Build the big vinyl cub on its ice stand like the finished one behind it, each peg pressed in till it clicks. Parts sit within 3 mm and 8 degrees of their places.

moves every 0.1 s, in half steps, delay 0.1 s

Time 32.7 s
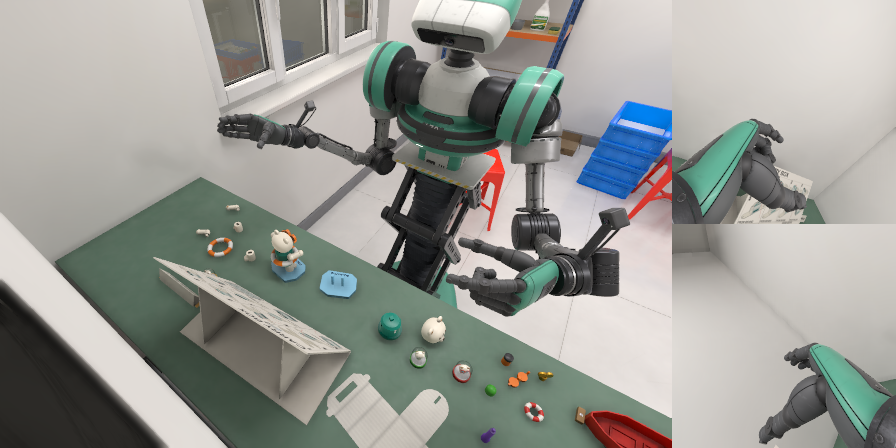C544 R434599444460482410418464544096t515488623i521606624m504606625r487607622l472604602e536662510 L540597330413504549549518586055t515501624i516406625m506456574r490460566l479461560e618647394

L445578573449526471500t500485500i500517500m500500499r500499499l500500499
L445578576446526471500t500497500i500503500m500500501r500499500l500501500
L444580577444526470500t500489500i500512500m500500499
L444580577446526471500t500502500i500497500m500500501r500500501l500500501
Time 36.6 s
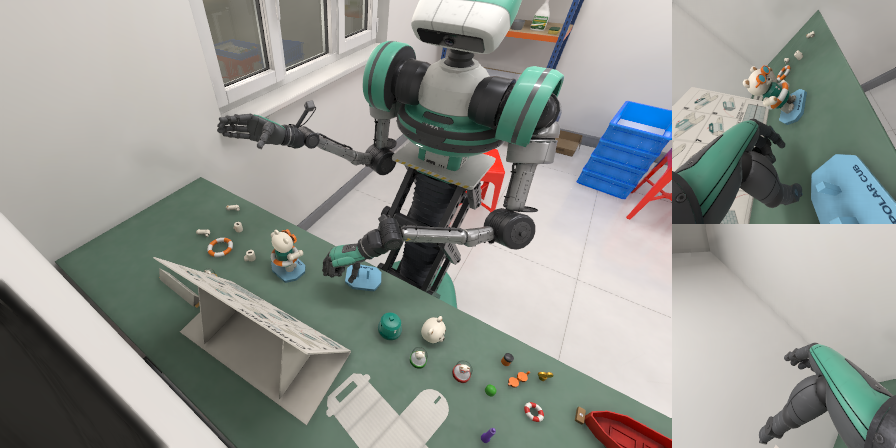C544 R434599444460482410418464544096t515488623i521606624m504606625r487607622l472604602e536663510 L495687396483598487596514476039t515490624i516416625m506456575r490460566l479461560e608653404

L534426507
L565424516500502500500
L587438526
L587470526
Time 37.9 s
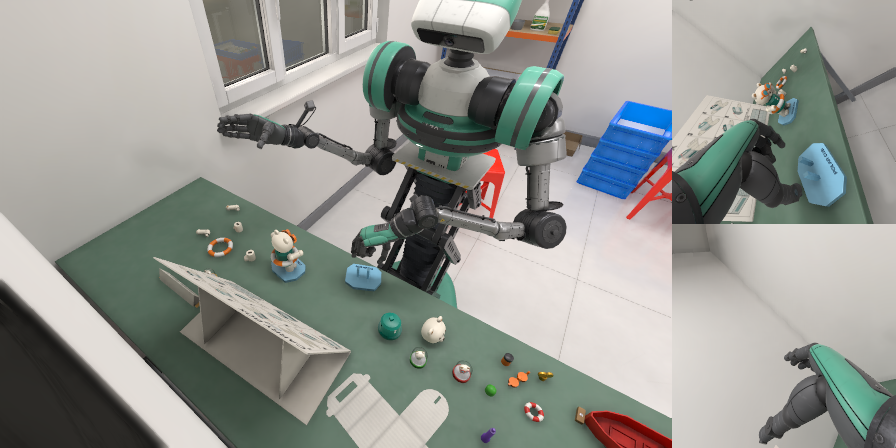C544 R434599444460482410418464544096t515488623i521606624m504606625r487607622l472604602e536663510 L515675402482598487596514475039t515490624i516416625m506456575r490460566l479461560e627652403

L499508501
L499516501501500499500
L496532501
L494542500
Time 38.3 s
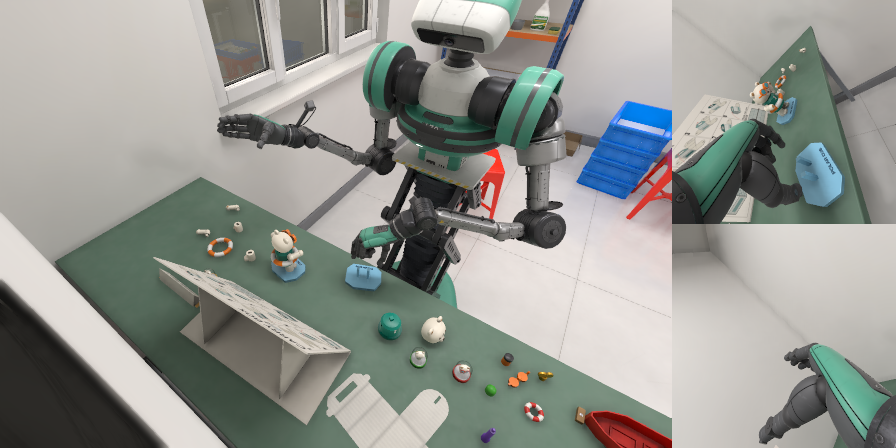C544 R434599444460482410418464544096t515488623i521606624m504606625r487607622l472604602e536663510 L515678402483598488596514475039t515490624i516416625m506456575r490460566l479461560e627652403

L494548500
L496544501500498500500
L496534501
L496522501
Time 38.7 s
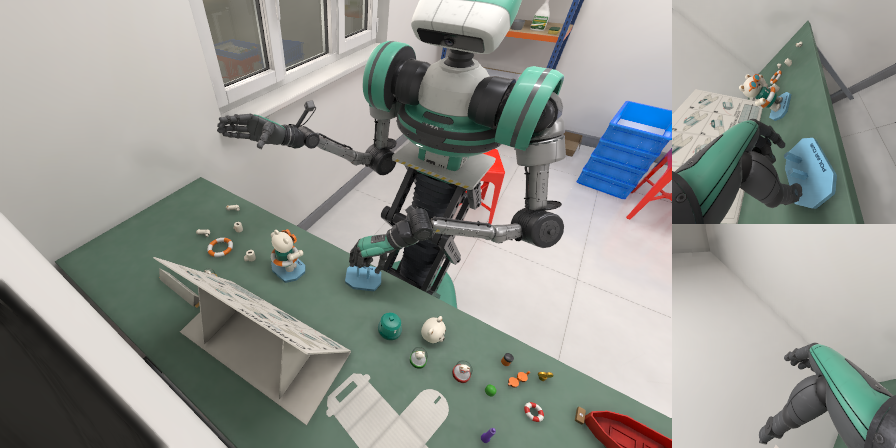C544 R434599444460482410418464544096t515488623i521606624m504606625r487607622l472604602e536663510 L514687402483598488596513476039t515490624i516416625m506456575r490460566l479461560e627653405

hold
L500502500
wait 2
Lt500495500i500505500
hold
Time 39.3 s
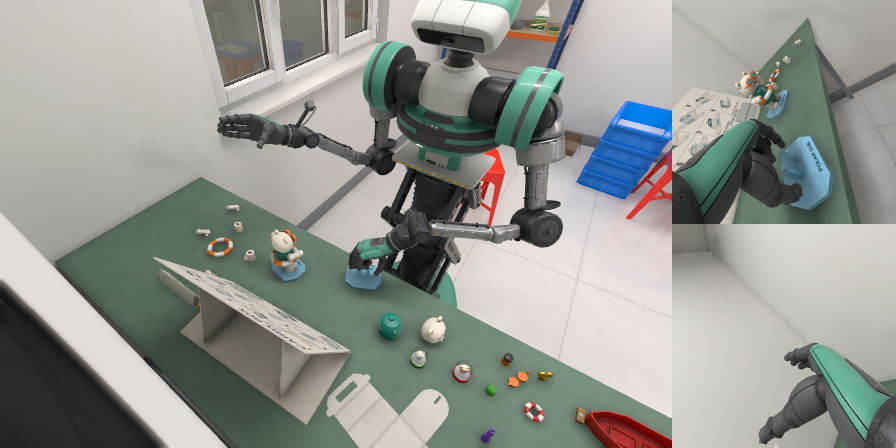C544 R434599444460482410418464544096t515488623i521606624m504606625r487607622l472604602e536663510 L514689402483598488596513476039t515490624i516416625m506456575r490460566l479461560e627654406

Lt500495500i500505500
Lt500496500i500505500
Lt500497500i500505500
Lt500497500i500505500
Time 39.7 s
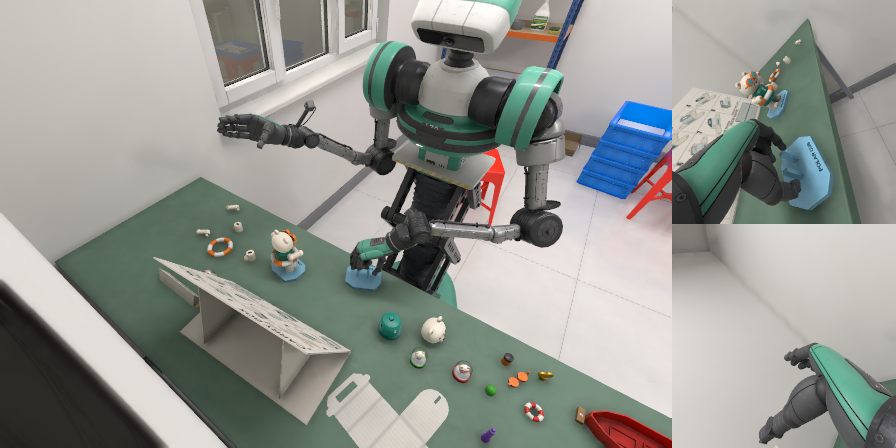C544 R434599444460482410418464544096t515488623i521606624m504606625r487607622l472604602e536663510 L514689402483598488596513476031t515485624i516422625m506456575r490460566l479461560e627654406

Lt500496500i500505500
Lt500496500i499505500
Lt500496500i500505500
Lt500496500i500505500
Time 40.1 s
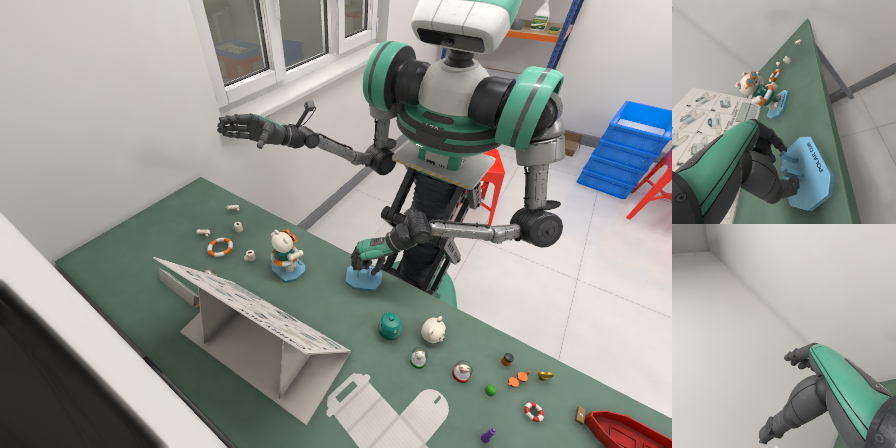C544 R434599444460482410418464544096t515488623i521606624m504606625r487607622l472604602e536663510 L514689402483598488596513476024t515481624i515428626m506456575r490460566l479461560e627654406

Lt499500500i500501500
Lt501492498i501509498m500500498r500500499l500500499
Lt501483496i502517495m500500497r500500497l501500497
Lt502477494i503523493m500500497
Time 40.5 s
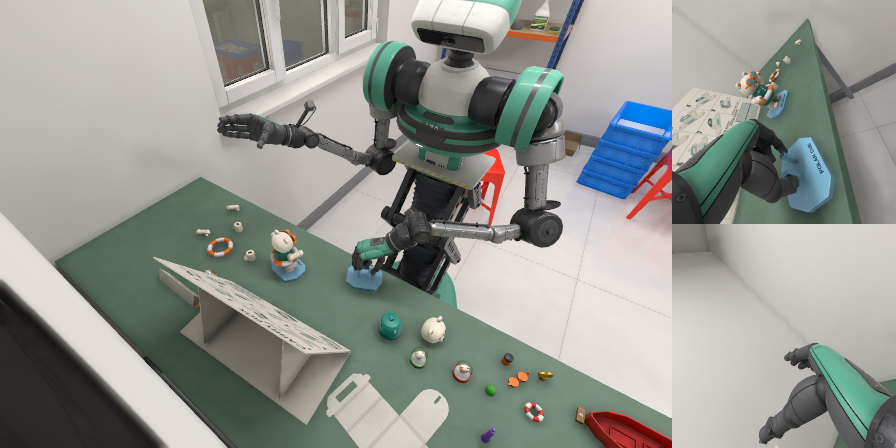C544 R434599444460482410418464544096t515488623i521606624m504606625r487607622l472604602e536663510 L514689402483598488596513476020t515478624i515431625m506456573r490460565l479461559e627654406

Lm500500497r500500497
Lt502477494i503522493m500500497r500500497l501500497
Lm500500497
Lm500500497r500500497
Lm500500497r500500497l500500498
L500496500
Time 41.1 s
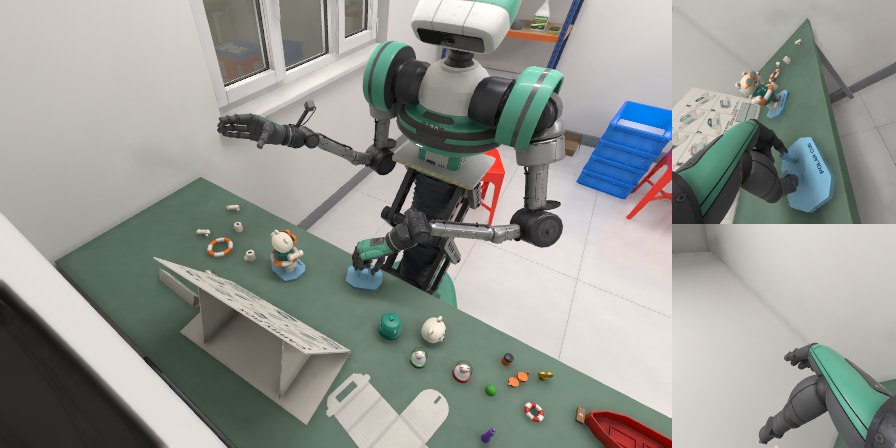C544 R434599444460482410418464544096t515488623i521606624m504606625r487607622l472604602e536663510 L514689402483598488596513476019t515478624i516432625m506456568r490460561l479461555e627654406

L500486500m500500497r500499497l500500498
L500472500500502500500
L496454501500508500500
L490442504500516500500m500499498r499499499l500499499
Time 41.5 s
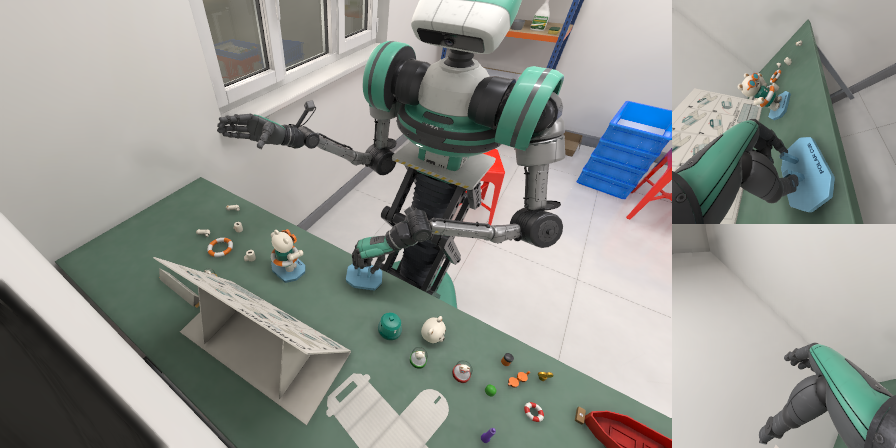C544 R434599444460482410418464544096t515488623i521606624m504606625r487607622l472604602e536663510 L514686402483598488596513475019t515478624i516432625m506456565r490459558l479461553e627654405

L477450508499534501500e464484468
L469470510497550500500e449480463
L461490511500558500500t503477494r500499499l500499499e440478465
L463504510500556500500
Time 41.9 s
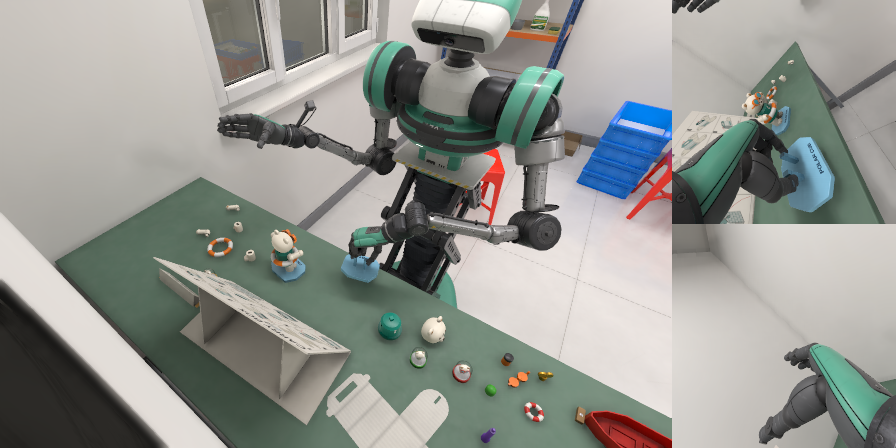C544 R434599444460482410418464544096t515488623i521606624m504606625r487607622l472604602e536663510 L510677404481598491589513456020t515478624i516432625m506455563r490458557l478460552e621651399

L474526508500542500500
L487542504499524501500
L496542501
L500530500500502500500
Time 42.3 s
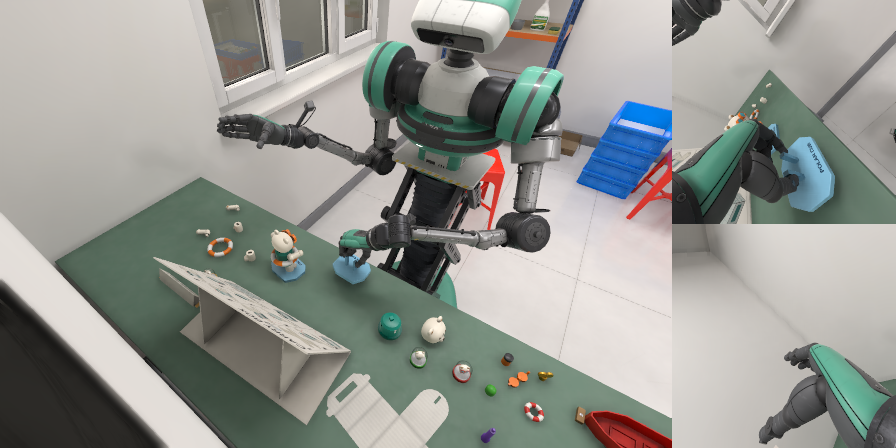C544 R434599444460482410418464544096t515488623i521606624m504606625r487607622l472604602e536663510 L504682405479598497572513431020t516478624i516432625m506455563r490458556l478459551e611648396

L500514500
hold
L500500500
hold
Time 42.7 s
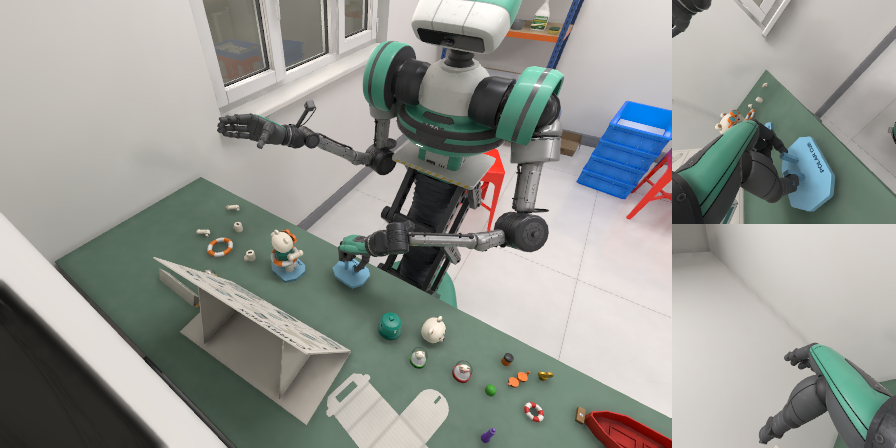C544 R434599444460482410418464544096t515488623i521606624m504606625r487607622l472604602e536663510 L504686405479598497571513431020t516478624i516432625m506455563r490458556l478459551e611648397

hold
L500500500
L500506500
L500510500
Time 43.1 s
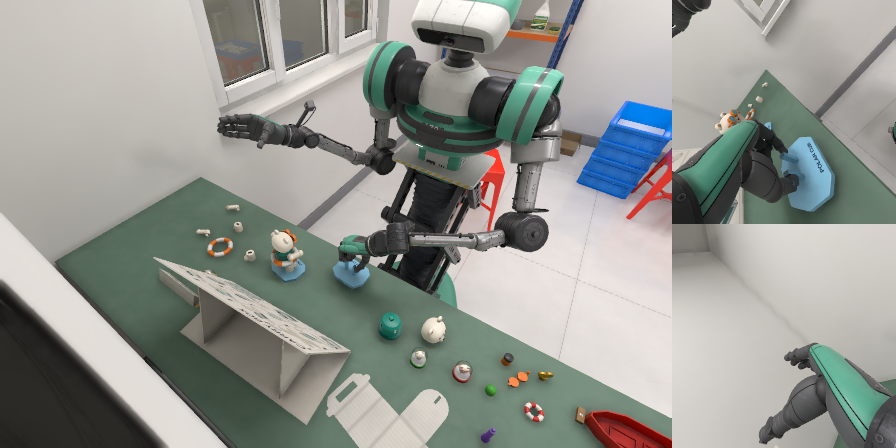C544 R434599444460482410418464544096t515488623i521606624m504606625r487607622l472604602e536663510 L504686405479598497571513431020t516478624i516432625m506455563r490458556l478459551e611649397

L501512501
L501510501
L500512500
L500512500501498501500
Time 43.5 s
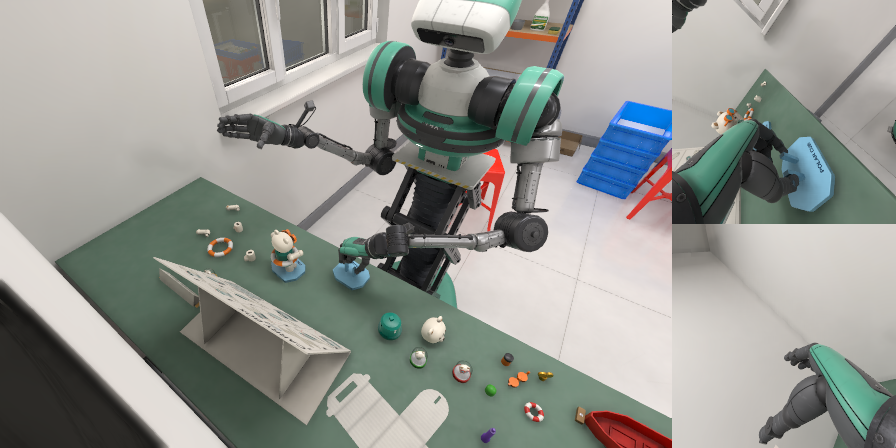C544 R434599444460482410418464544096t515488623i521606624m504606625r487607622l472604602e536663510 L504688405479598497571513431020t516478624i516432625m506455563r490458556l478459551e612649397

L500512500
L500498500500500500500
hold
hold
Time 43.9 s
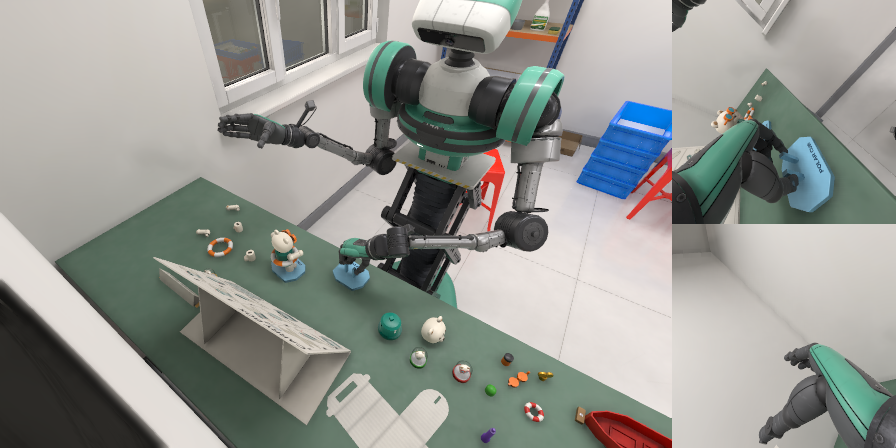C544 R434599444460482410418464544096t515488623i521606624m504606625r487607622l472604602e536662510 L504689405478598497571514431020t515478624i516432625m506455563r490458556l478459551e612649398

hold
hold
hold
Lt501488498i501511498
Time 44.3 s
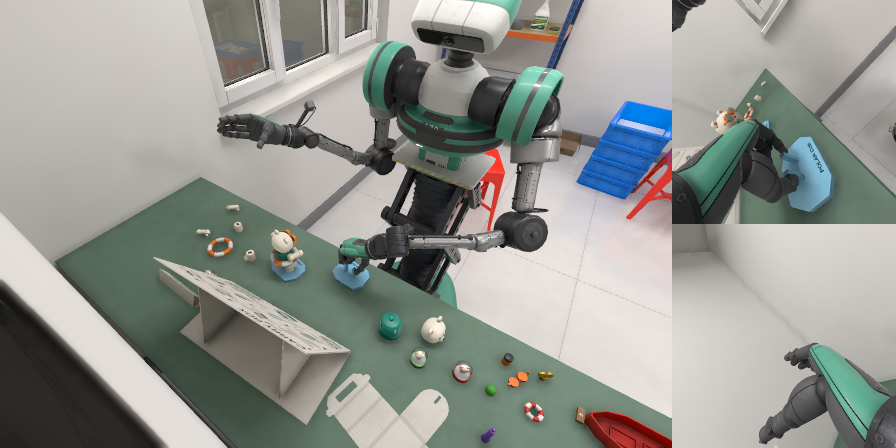C544 R434599444460482410418464544096t515488623i521606624m504606625r487607622l472604602e536663510 L504689405478598497571514431020t516478624i516432625m506455563r490458556l478459551e611649397

L500498500t500501500i500501500
Li500499500
L503496500t500502500i500499500
L503490500t500501500i500498500
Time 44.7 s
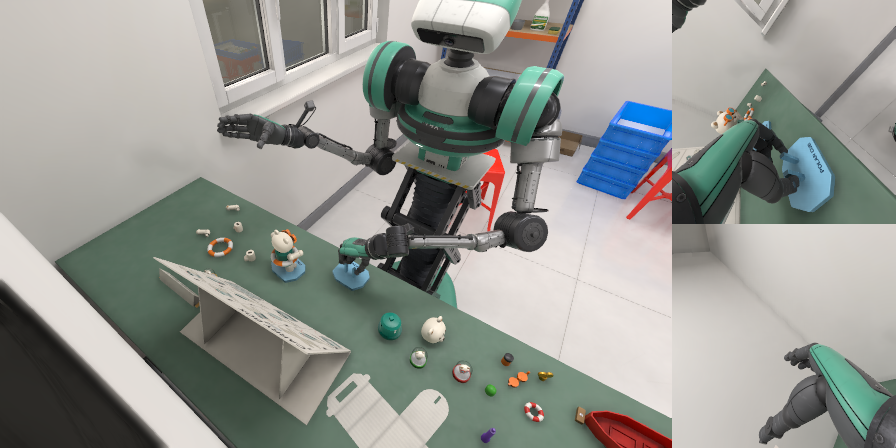C544 R434599444460482410418464544096t515488623i521606624m504606625r487607622l472604602e536663510 L504689405478598497571514431022t516480624i515430626m506455563r490458556l478459551e612649397

L504482502t500502500i500498500
L507466502t500505500i500493500m500501504r500500503l500500502
L510450502t500504500m500501507r500501504l500501503
L508432500m500502507r500503504l501502506
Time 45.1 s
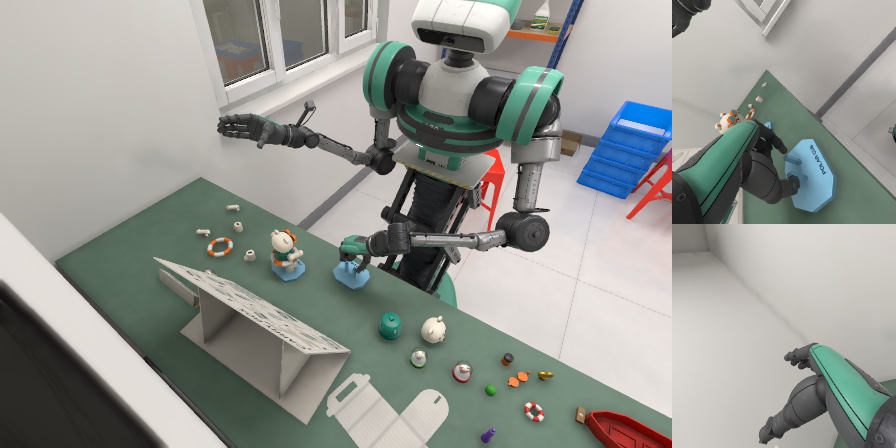C544 R434599444460482410418464544096t515488623i521606624m504606625r487607622l472604602e536663510 L505685406478598497571514431026t516482624i515427626m506456564r490458557l478459551e612649397

L508426500m500500506r500501505
L503434500m500500504r500501505l500500503
L501454501m500499503r500500504l500500502
L500476500l500500502
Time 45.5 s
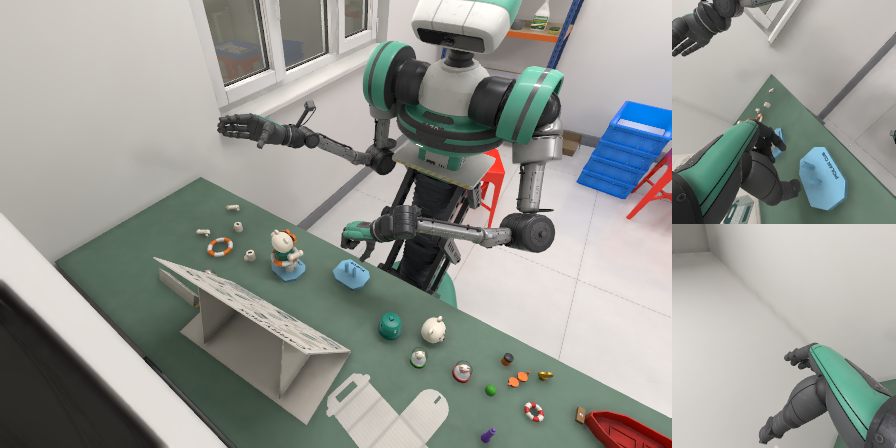C544 R434599444460482410418464544096t515488623i521606624m504606625r487607622l472604602e536662510 L506672406478598497571514431031t516485624i515422626m506457572r490460563l479461557e613646393

Lr500500502
hold
hold
R500502503508500500500
R498508504518498502500e471498551
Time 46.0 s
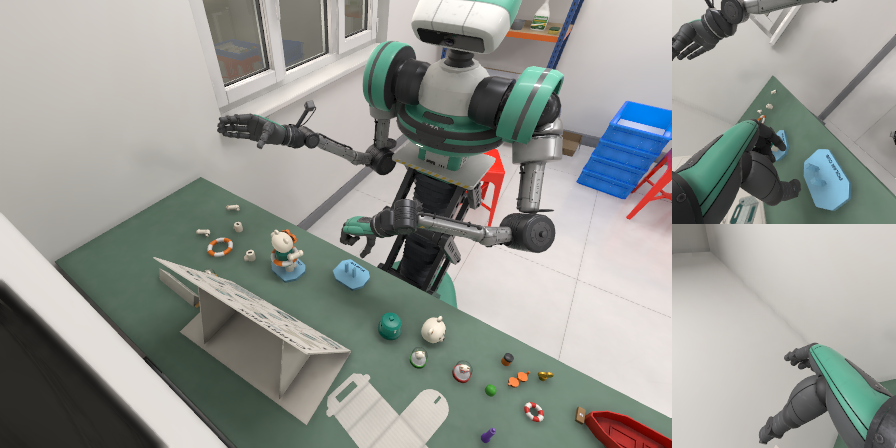C544 R434599444460482410418464544096t515488623i521606624m504606625r487607622l472604602e536663510 L506669405478598497571514431031t516485624i515422626m506456574r490460566l478461559e612645393

R495516510535496503500e447492593
R494522514551494505500e428478619
R492526515561492509500e419462630
R492528515565488511500e411440636
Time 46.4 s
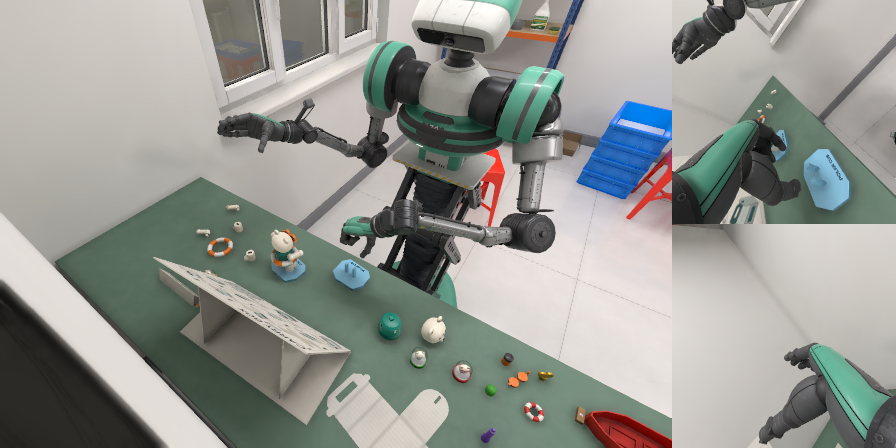C544 R433602446462502407418454533096t515488623i521606624m504606625r487607622l472604602e527661525 L506669405478598497571514431031t516485624i515422626m506456574r490460566l478461559e612645393

R493528512566486512500e409414637
R493528512567484514500 L500498500
R493528512566482515500
R493530512567478516500
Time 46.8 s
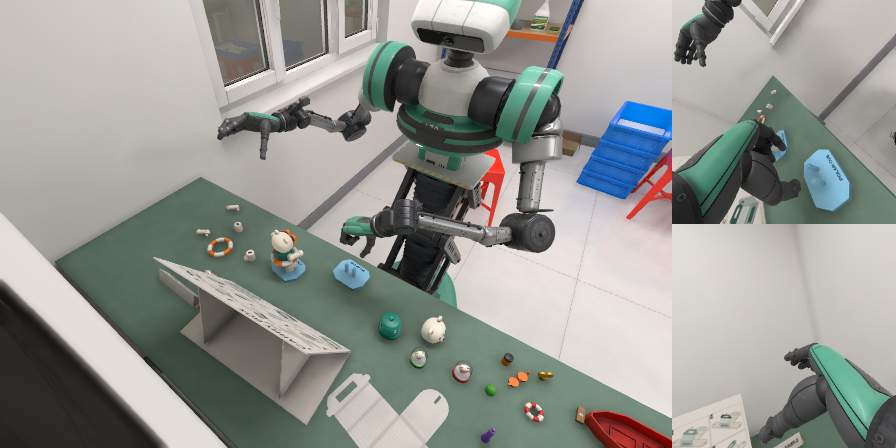C544 R432609449469540414421439501096t515488623i521606624m504606625r487607622l472604602e510645552 L506669406478598497571514431031t516485624i515422626m506456574r490460566l478461559e612645393

R493528510566476518500
R493528507564472519500
R493528507564468519500
R496528507563466520500e456414503
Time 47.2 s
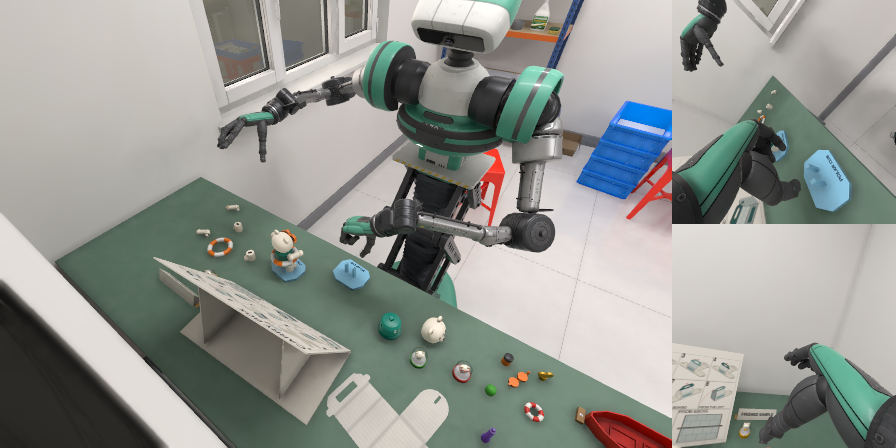C544 R431616452474571435431439460096t515488623i521606624m504606625r487607622l472604602e496617567 L506669406478598497571514431031t516485624i515422626m506456574r490460566l478461559e612645393

R496528507560464520500e462454486
R494530508556464519500e467472482
R496520507542470516500
R498516504528480509500
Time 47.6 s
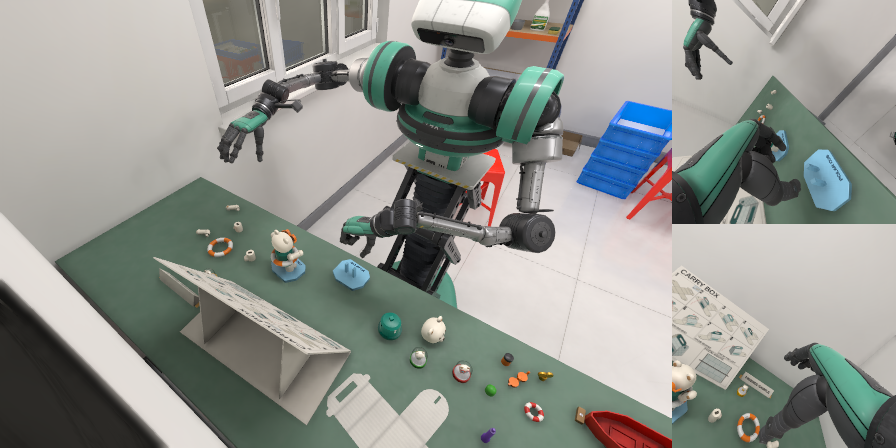C544 R430623454476590463453456423096t515488623i521606624m504606625r487607622l472604602e488605566 L506669406478598497571514431031t516485624i515422626m506456574r490460566l478461559e612645393

R500506503514490506500
hold
hold
hold
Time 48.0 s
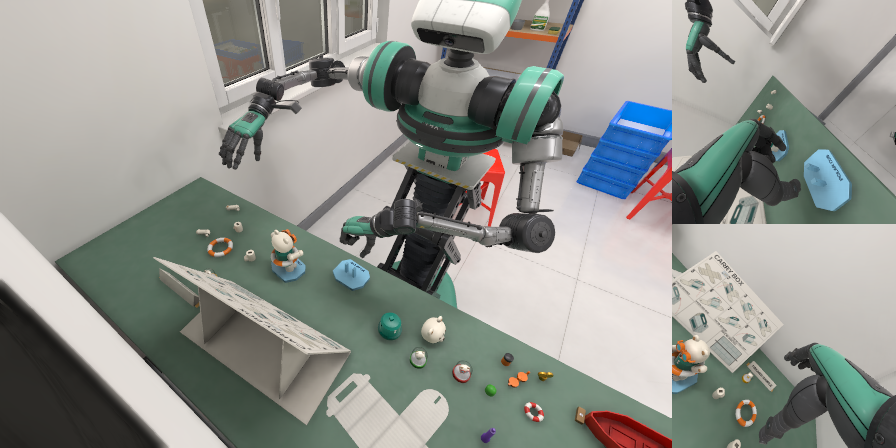C544 R429625455474593473463464414096t515488623i521606624m504606625r487607622l472604602e485602564 L506669406478598497571514431031t516485624i515422626m506456574r490460566l478461559e612645393

hold
B501494506
B502483515
B504470527
B506460536
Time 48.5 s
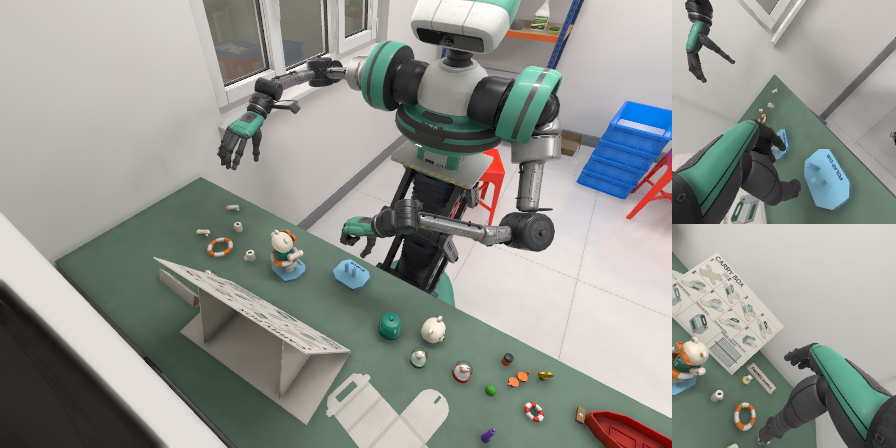C544 R428624452474593472465464413096t515488623i521606624m504606625r487607622l472604602e482602564 L506669405478597497573514433031t516485624i515422626m506456574r490460566l478461559e611645394

B507452544
B508447548
B509446550
B509448548
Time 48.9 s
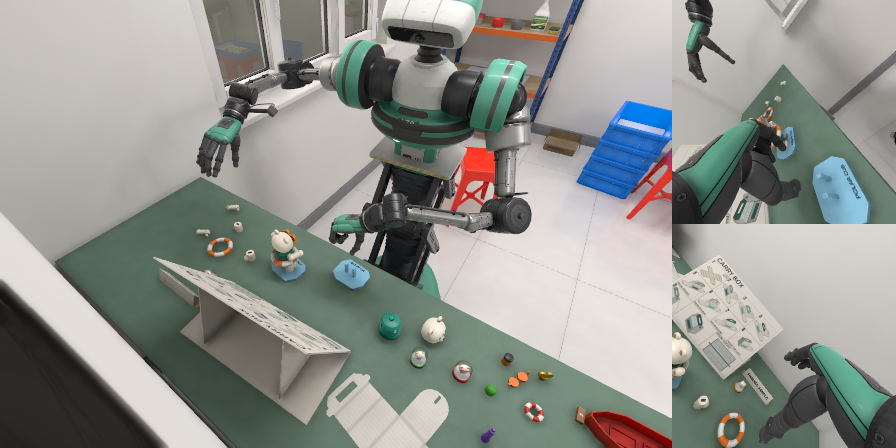C544 R414625445478593469476464410096t515488623i521606624m504606625r487607622l472604602e457602562 L497669408479598494581514442031t516485624i515422626m506456574r490460566l478461559e605645408

B507453544
B505461536
B504472526
R506496499500500500500 B502484514
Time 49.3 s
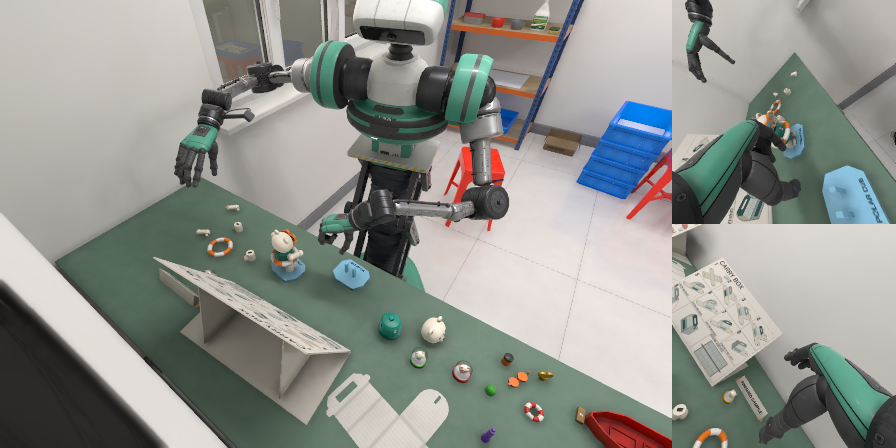C544 R403625435482593467486464408096t515488623i521606624m504606625r487607622l472604602e431602556 L490669408480598491587513452031t516485624i515422626m506456574r490460566l478461559e597645422

hold
hold
hold
hold
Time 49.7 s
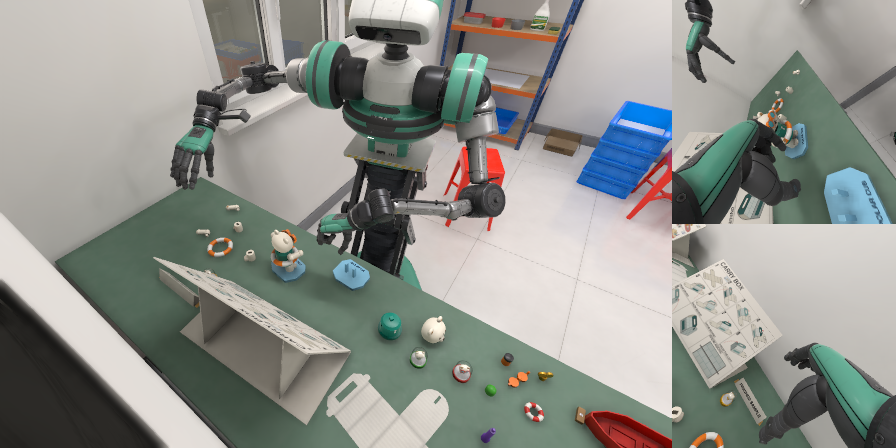C544 R403625434483593467488464407096t515488623i521606624m504606625r487607622l472604602e426602555 L490669408480598491587514453031t516485624i515422626m506456574r490460566l478461559e595645424

hold
hold
hold
hold
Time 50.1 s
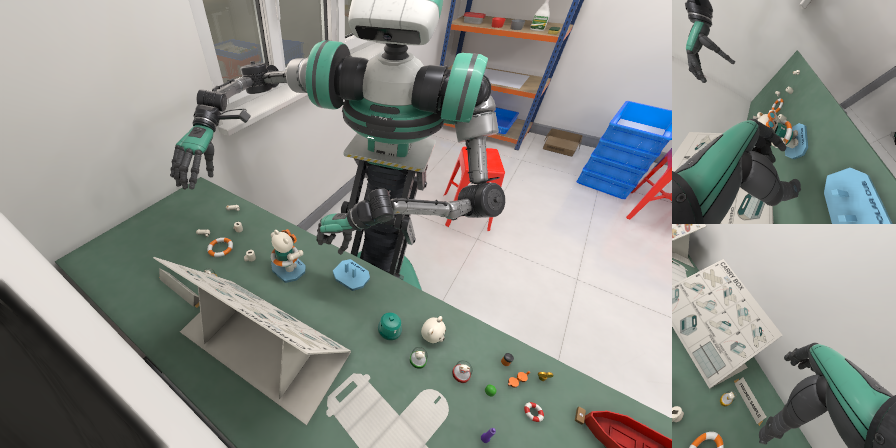C544 R402625434483593467488464407096t515488623i521606624m504606625r487607622l472604602e426602555 L490669408480598491587514453031t516485624i515422626m506456574r490460566l478461559e595645424

hold
hold
Ri501500500r500492501l500499501
Ri502500500m501500500r500462496l502480507
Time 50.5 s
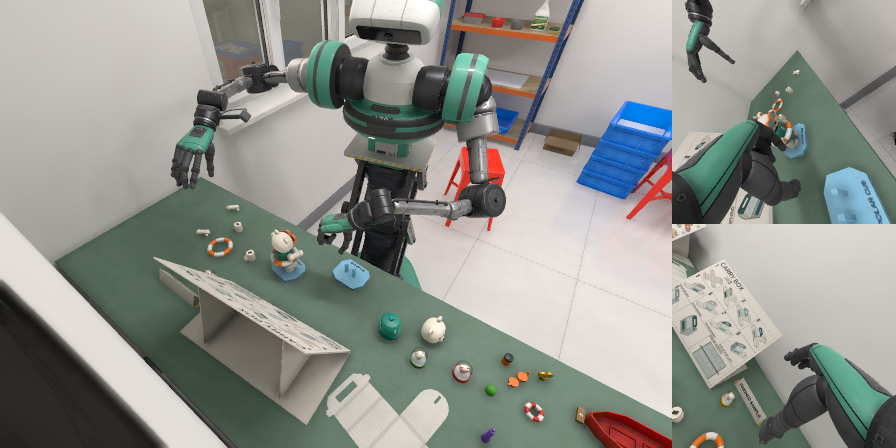C544 R402625434483593467488464407096t515488623i521606624m504606625r487607622l472604602e426602555 L490669408480598491587514453031t516485624i515422626m506456574r490460566l478461559e595645424

Ri502500500m502500500r502437471l505448498
Rm502500500r502446450l507437471
Rr502473451l505458452
Rr501495472l502487461
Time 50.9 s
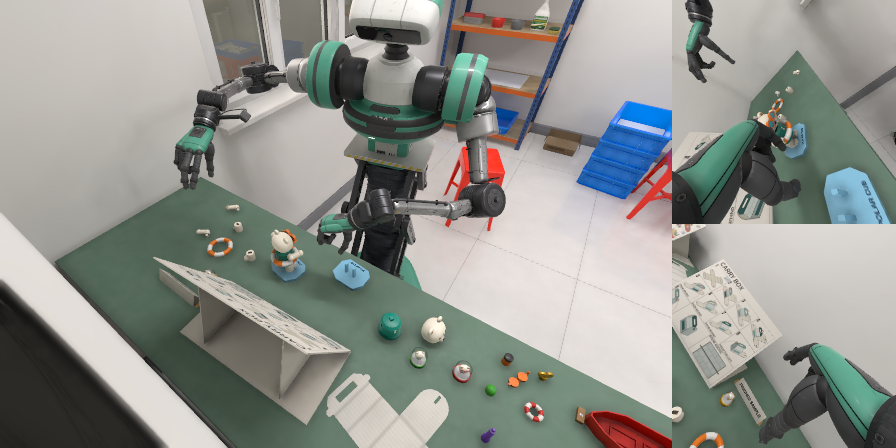C544 R402625434483593467488464407096t515488623i523606624m506606625r489541584l478543589e426602555 L490669408480598491587514453031t516485624i515422626m506456574r490460566l478461559e595645424

Rl500500482
hold
R502506504501496502500t500505501i501491501m500494500r500500499l501500498 L504494495500502500500
R503516510502488504500t500511501i501486501m500489500 L512486487499504503500
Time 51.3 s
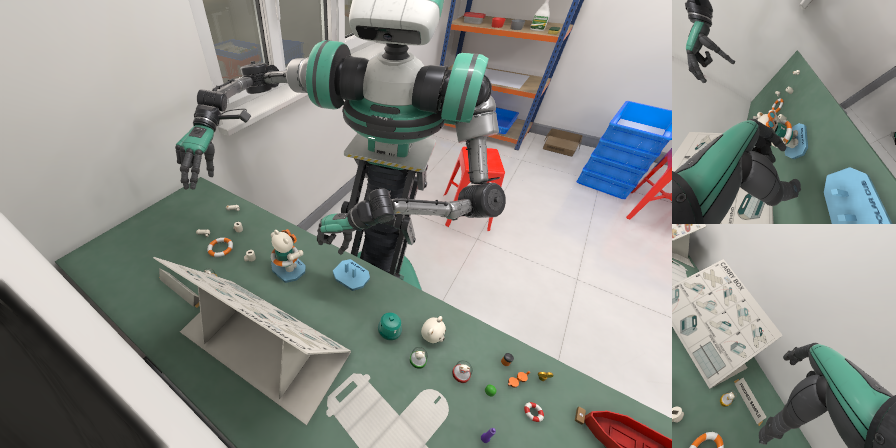C544 R402625434483593467488464407096t515488623i523605624m506606625r490540567l478538561e426602555 L490669408480598491587514453031t516485624i515422626m506456574r490460566l478461559e595645424

R504536521505474506500t500511501i500486501m500488500 L525472469498508505500
R507556535510460511500t500513500i500489500m500488500 L541454452500514509500
R509572545514448513500t500512500i500488500m500488500 L551440438499518512500t499500500
R511580548514442513500t500513500i500489500m500488500 L557434431500520513500
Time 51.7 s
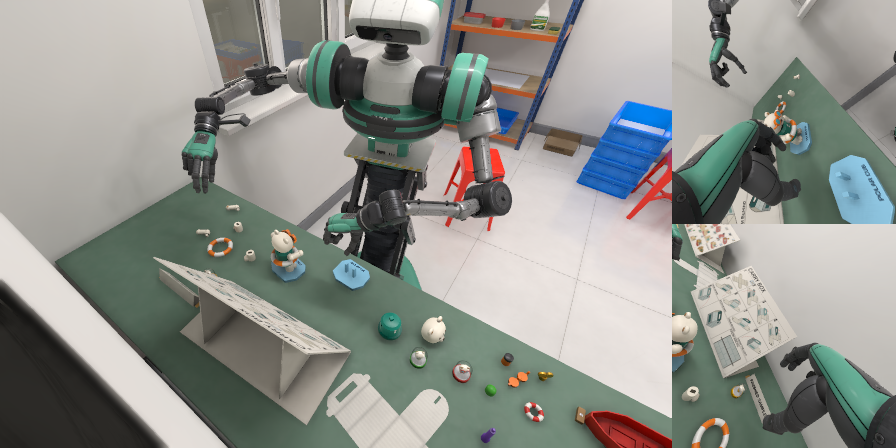C544 R403633439484593468509469405072t515503624i524588626m506591625r490540566l479539560e428605557 L496662401475596492583517447031t516485624i515422626m506456574r490460566l478461559e598643422

R511584548514438515500t500511500i500496500m500489500 L557436431499520512500
R511584548513438516500t500504500i500496500m500495500 L555436431499520512500
R509584549513438516500t500503500m500496500e495498494 L546446441498516510500
R510584551514438515500t500504500i500496500 L533462459499512507500
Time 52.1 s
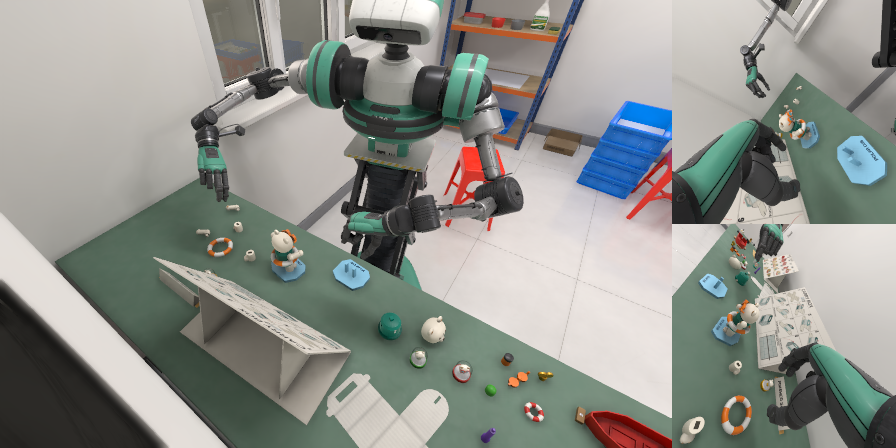C544 R406650449487595471550480415051t515513624i524579626m506580625r490540566l479539560e430608558 L506649387465594496573524436031t515485624i515422626m506456574r490460566l478461559e602637417

R510586551515438517500t501521496i499489498m500489497r500501498l500500498 L519478477500508504500
R509584549514440515500t500502500i500498500m500498500r500501500l500500499
R508584541512450514500t500496500i500503500m500502500
R507580530509464509500r500500501l500500501e481478476
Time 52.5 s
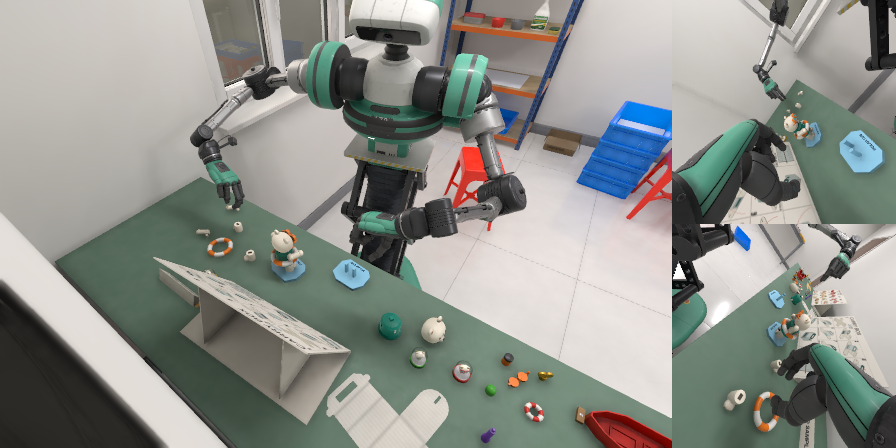C544 R408667459488596475581495442035t516524623i523573625m506574624r490540566l479539559e428606556 L510645383462593497569526433031t515485624i515422626m506456574r490460566l478461559e602634415

R505568518505478506500e480476474
R502546508
R501528502
R500512500
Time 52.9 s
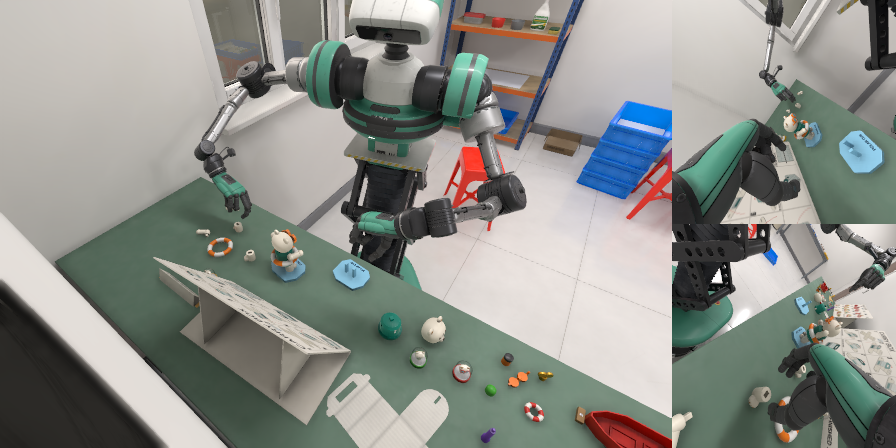C544 R409680462488596476588500453047t515516624i524578625m506578625r490540566l479539560e424602551 L510645383462593497569526433031t515485624i515422626m506456574r490460566l478461559e602634415

hold
hold
hold
R498506496
R495514494
